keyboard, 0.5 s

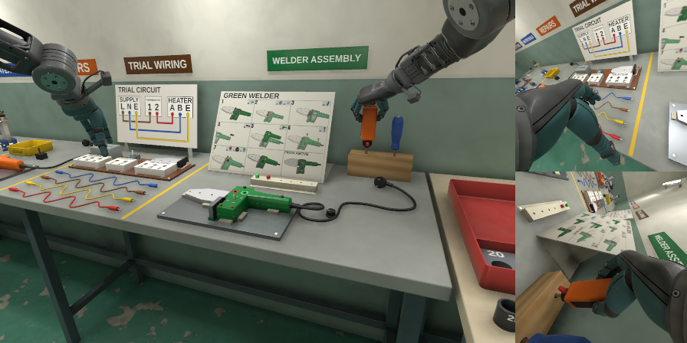R 339 208 962, 16 81 56, -92 -8 38, 36, tips 11 20 124, 24 70 125, 8 72 126, -10 43 56. L -392 204 750, 14 99 7, 37 1 -93, 96, tips 15 12 123, 21 -106 124, 4 -106 125, -13 -107 122. Base. Camera 399, -2 36 93, 100 4 0

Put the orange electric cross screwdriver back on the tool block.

R> r3 z31 thumb 1 -35 3 index 0 26 2 middle 0 27 2 ring 0 -2 6
